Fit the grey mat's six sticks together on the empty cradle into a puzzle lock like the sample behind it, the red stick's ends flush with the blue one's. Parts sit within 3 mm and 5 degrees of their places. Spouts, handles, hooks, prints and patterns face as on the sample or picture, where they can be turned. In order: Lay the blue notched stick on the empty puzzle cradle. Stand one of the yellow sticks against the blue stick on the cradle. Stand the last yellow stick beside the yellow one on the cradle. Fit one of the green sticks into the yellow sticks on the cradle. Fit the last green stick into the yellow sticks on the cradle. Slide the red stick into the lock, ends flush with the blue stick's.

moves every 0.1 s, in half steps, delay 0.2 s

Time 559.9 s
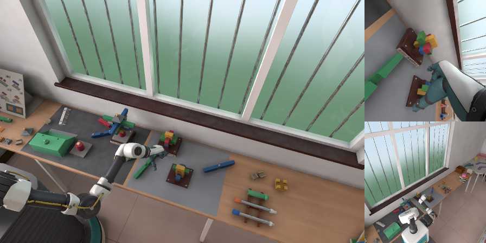C550 R478783415539589477556497583071t515489623i515605624m506544574r490541566l478539560e402753340

R427504517519526524500
R427504517521528521500
R428504515522528519500
R427504517524528518500
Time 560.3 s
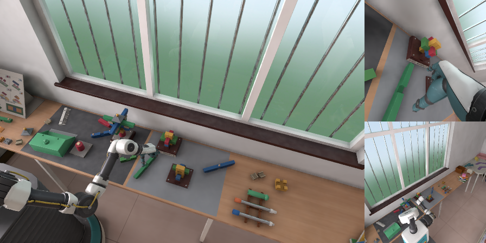C550 R463785419520596483571498571071t515488623i515605624m506544574r490541566l478539560e398756342

R427504517524528518500
R427506517525528516500
R427506517524526515500
R428508515524528515500
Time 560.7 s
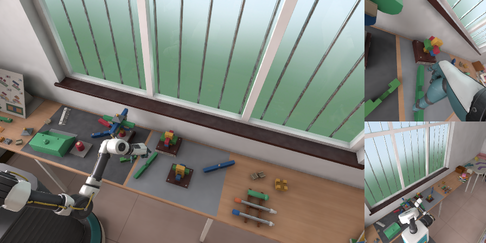C550 R448786422506600496583497555071t515488623i515605624m506544574r490541566l478539560e391761342

R429506516524526515500
R436506512523524513500
R449502510517518510500
R465500506512512507500
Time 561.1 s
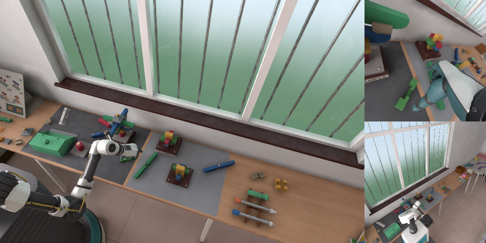C550 R434788426496599512592498539071t515488623i515605624m506544574r490541566l478539560e382766341

R482498504504506505500
hold
R499496502500500500500
R498498499
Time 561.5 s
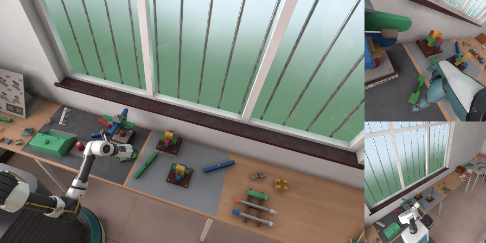C550 R428789428493598520595500531071t515488623i515605624m506544574r490541566l478539560e375769341

hold
R498506499
R498520499
R498538499
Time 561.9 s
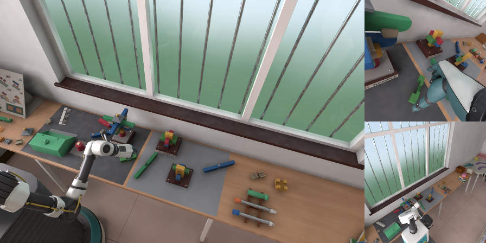C550 R428789428493598520595500531071t515488623i515605624m506544574r490541566l478539560e375769341

R498550499
R497548501
R496538500
R497518501
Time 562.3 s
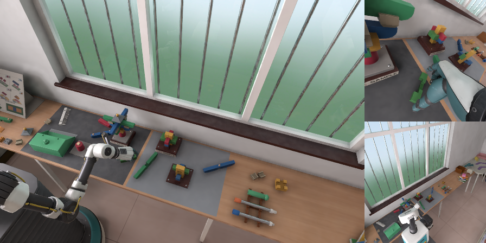C550 R429797428493598520595500532071t515488623i515605624m506544574r490541566l478539560e374770340

R498506499
hold
hold
Rt500504501i500495501
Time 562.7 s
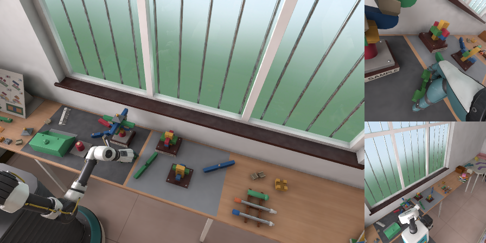C550 R428802428493598520595500532071t515488623i515605624m506544574r490541566l478539560e372770340

hold
Rt500508501i500494501
Rt500506502i500494502
Rt500512503i500487503m500500498r500500498l501500498
Rt501519503i501479503m500500497r500500497
Rt501522503i501478503m500500497l501500497
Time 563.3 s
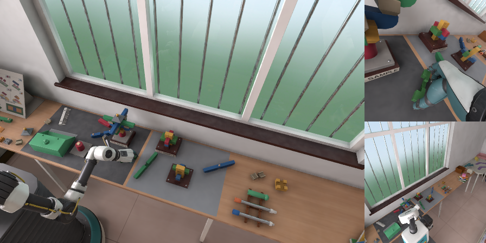C550 R428802428493598520595500532065t515492624i515602625m506544574r490541566l478539560e372770340

R498498499m500500497r500500497
Rm500500497r500500497l501500497
Rm500500497
Rt500521503m500500497r500500497l500500498
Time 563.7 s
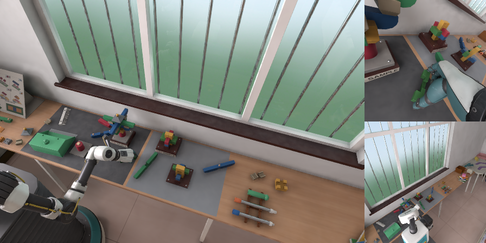C550 R428801428493598520595500532064t515492624i515599625m506544570r490540562l479539557e372770340

Rm500500497l500500498
hold
Rm500500497r500501498l500501498
R500498500
hold
Rm500501498r499501499l500501499
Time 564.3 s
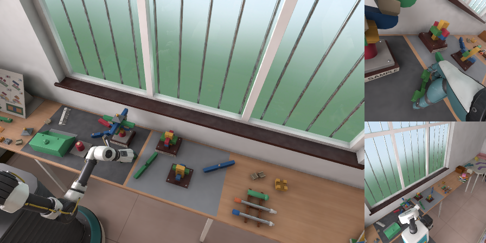C550 R428801428493598520595500532064t515492624i515599625m506544565r490540558l479540553e372770340

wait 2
R498480499r500501499l500501499
R503460499500502500500
R520436493500506500500
R542424482500512500500
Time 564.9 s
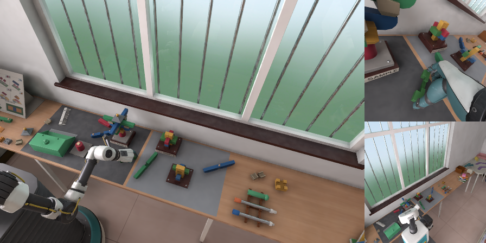C550 R429800428493598520595500531064t515492624i515599625m506545563r490542556l478542551e372770340

R564420471500518500500
R577418468500522500500
R584416464500524500500
R586418465500524500500
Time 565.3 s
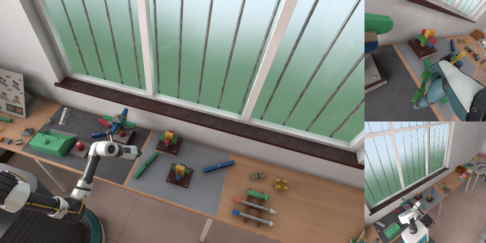C550 R438786424495598520597500523064t515492624i515599625m506545562r490542556l478542551e382767339

R586422465500522500500
R588426464498524499500
R595436461499524497500
R599452457501526498500
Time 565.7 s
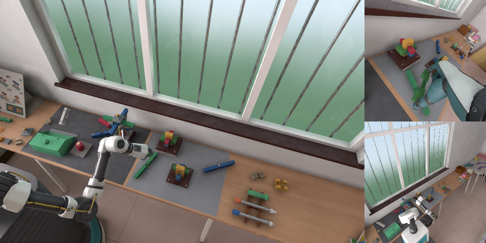C550 R453773418497598521600501509064t515492624i515599625m506545562r490542556l478542551e399756337

R605474455501524498500
R608490455500526500500
R609506455500524500500
R608514455501524498500
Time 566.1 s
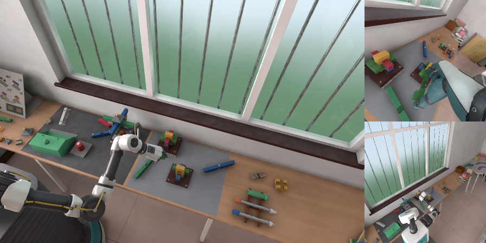C550 R474764410502598521600500492064t515492624i515599625m506545562r490542556l478542551e411744334

R604522457501522498500
R592524462499520497500
R563528473499514497500
R533530486499508497500
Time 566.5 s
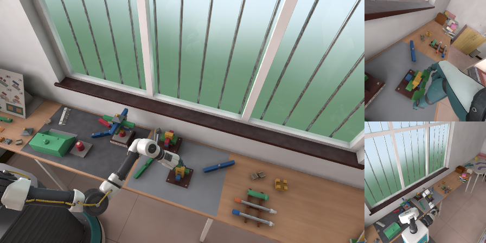C550 R498767401505598521597501474064t515493624i515599625m506545562r490542556l478542551e415739339

R510520494
hold
hold
R497496498500500500500
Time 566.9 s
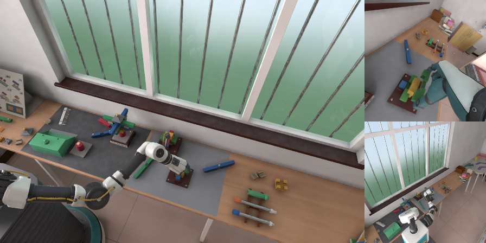C550 R505772398506598520595500469064t515493624i515599625m506545562r490542556l478542551e415737345

hold
hold
R496506503
R496516503497498501500
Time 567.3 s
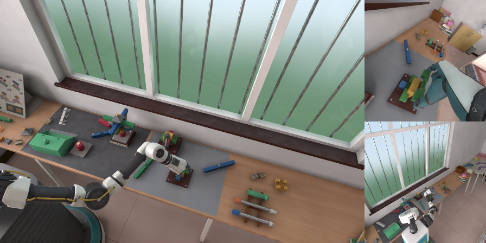C550 R505772398506598520595500469064t515493624i515599625m506545562r490542556l478542551e415738345

R496522503
R498516499
R498514499t502521503i500480503r500501500
R497514496
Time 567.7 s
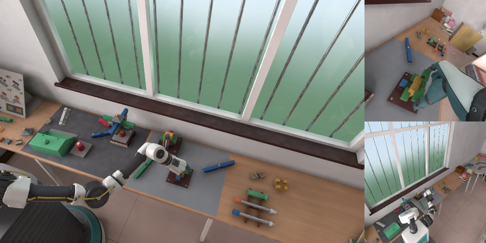C550 R505776399506598519595500470064t515493624i515599625m506545562r490542556l478542551e414738347

R497510498
hold
hold
Rt499522503
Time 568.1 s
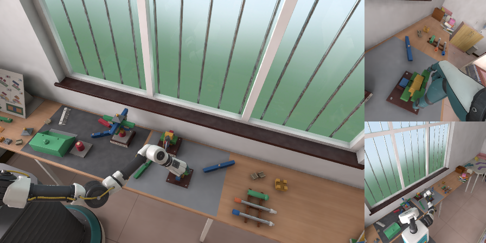C550 R505779398506598519595500470065t516492624i515600625m506545562r490543556l478542551e413739347

hold
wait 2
R495494497
R495492497
hold
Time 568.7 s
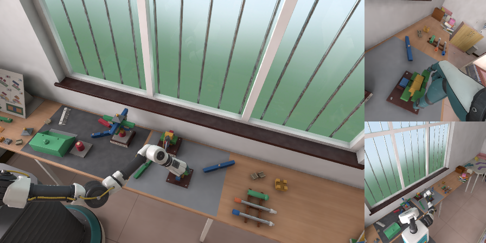C550 R505779398506598519595500470065t515493624i515600625m506545562r490543556l478542551e413739348

hold
hold
R497508501
R497522501501500498500
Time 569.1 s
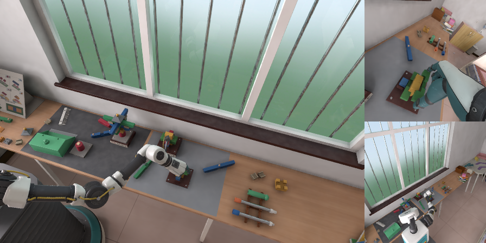C550 R505779398506598519595500470065t515493624i515600625m506545562r490543556l478542551e413739347

R496528503
R497524501
R498516503
R498512503
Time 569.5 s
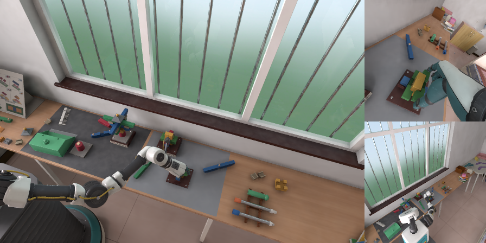C550 R505783399506598519595500470065t515493624i515600625m506545562r490543556l478542551e412740348

R497510501
R497512498
R497516496
R497516498
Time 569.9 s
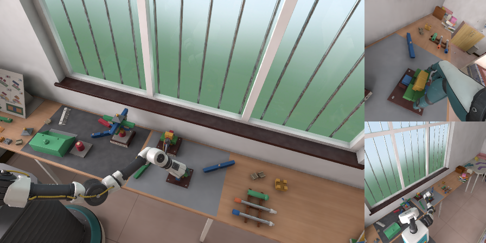C550 R505787400506598519595500470065t515493624i515600625m506545562r490543556l478542551e411741350

R497508498
hold
R497496498
hold
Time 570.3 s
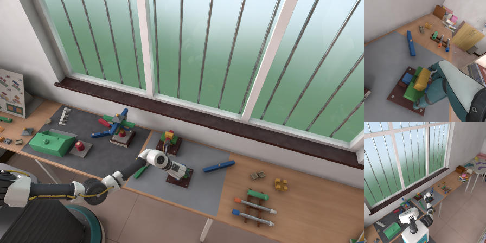C550 R505790399506598519595500470065t515493624i515600625m506545562r490543556l478542551e410741351

hold
Rt500511502i500490502
Rt501500500i500499500
Rt500498500i500502500
Rt500496499i500503499
R497496498i500504499
hold
Rm500499502r500499502l500499501
Rm500499506r500498503l500498504
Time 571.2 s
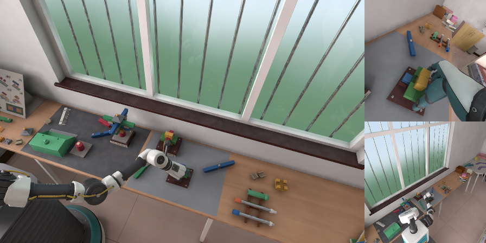C550 R505790399506598519595500470071t515488623i515605624m506545562r490543556l478542551e410741351

R497490498r500497505l501497504
R497478498m500500506r500499506l501499505
R497466498m500500506r500500504
R497454498m500500505r500500504l500500503
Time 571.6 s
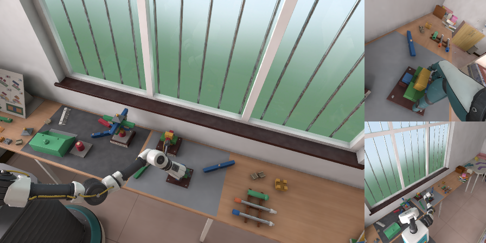C550 R505790399506598519595500470072t515488623i515605624m506544568r490541560l478539554e410741351

R497454498l501499502
R499460497m500500502l500500502
R497474498r500500502
Rl500500501
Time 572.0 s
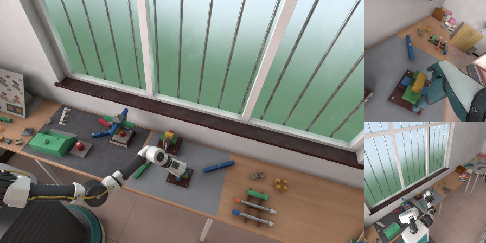C550 R505782399507598519595500470072t515488623i515605624m506544573r490540565l479539558e412740349

R497492498r500500501
hold
hold
R504482497500494496500t500511501i500489501
R509466500498488492500
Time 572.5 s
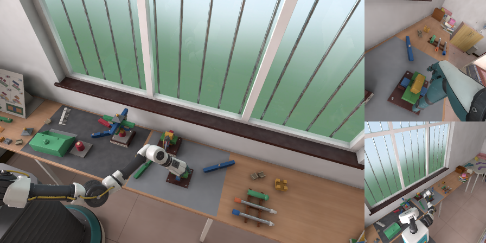C550 R505780399506598519595500470071t515488623i515605624m506544574r490540566l479539559e413740348

R508452514496480486500t500513501i500487501
R494446536495472484500t500512500i500487500
R469456565497470485500t500513500i500487500
R444468588499470490500t500512500i500488500
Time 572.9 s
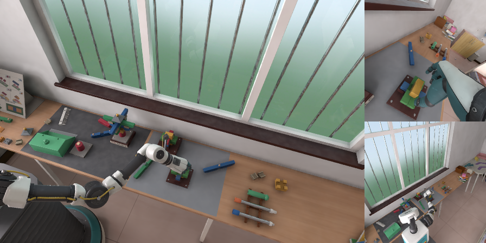C550 R507774401511598519598493479052t515500624i515592625m506544574r490540566l479539559e413739347

R431476599499472493500t500512500i500488500
R428472597502472492500t500510500i500495500
R424470591503474490500i500495500
R421466589505474491500t500502500
